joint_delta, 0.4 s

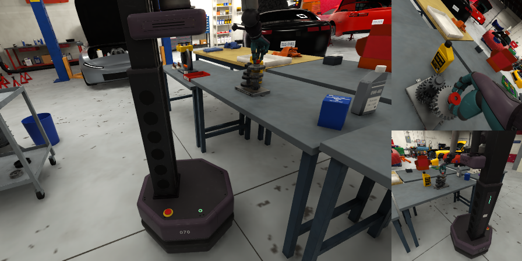R joints -27 55 3 114 -20 -27 1, 436 269 850, 1 0 -100, 69 73 1, 26, tips 15 25 124, 24 65 125, 6 66 125, -10 43 56, -22 42 51. Torso joints 786. Base. Camera 104 -876 1059, -2 88 -47, 100 -2 -7

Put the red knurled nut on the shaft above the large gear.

R533510508482467509505507t500497500i500504500m500504500r500499502l500500502 B500500500
